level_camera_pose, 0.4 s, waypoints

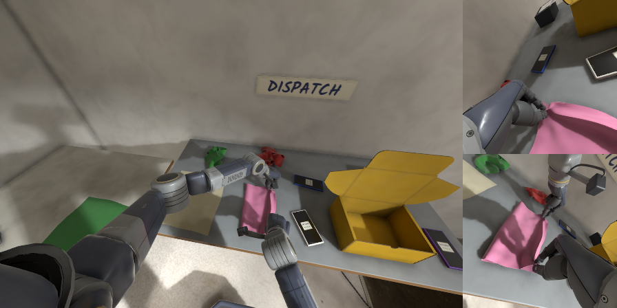R 146 649 273, 3 100 9, 34 -9 94, 0, tips 15 39 125, 17 52 126, 6 45 62, -10 43 56, -22 42 51. L 182 647 481, 0 100 0, -85 0 -53, 0, tips 15 -38 125, 18 -52 126, 7 -45 63, -10 -43 56, -22 -42 51. Base. Head 10 42. Camera 684, 0 67 74, 100 0 0
R536662318503600509534491594000t500500500i500500500m500500500r500500500l500500500 L546662370500600500415500447000t500500500i500500500m500500500r500500500l500500500 B500500500 E500500

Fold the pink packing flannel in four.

R535663318t500513496i501487495 L544663371t500487495i501512495r499500500l501501500
